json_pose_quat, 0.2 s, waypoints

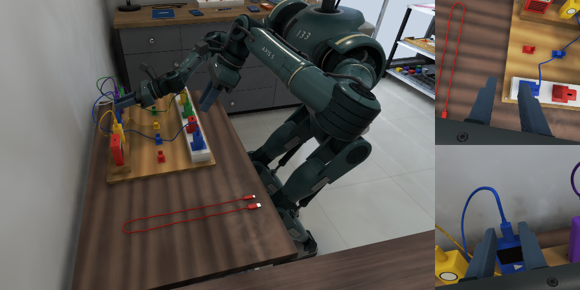R 710 -43 116, 96 7 -28, 8 -100 0, 27. L 441 211 235, 50 0 -87, 0 -100 0, 28. Base. Camera 519 865 614, -13 -77 -62, -99 17 0
{"right": {"position": [0.710, -0.043, 0.116], "rotation": [0.024, -0.798, -0.029, -0.601], "gripper": 0.027}, "left": {"position": [0.441, 0.211, 0.235], "rotation": [0.002, 0.966, -0.001, 0.259], "gripper": 0.028}, "base": [0.000, 0.000, 0.000]}

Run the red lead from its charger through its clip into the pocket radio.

{"right": {"position": [0.696, -0.044, 0.117], "rotation": [0.024, -0.798, -0.029, -0.602], "gripper": 0.024}, "left": {"position": [0.442, 0.211, 0.235]}}
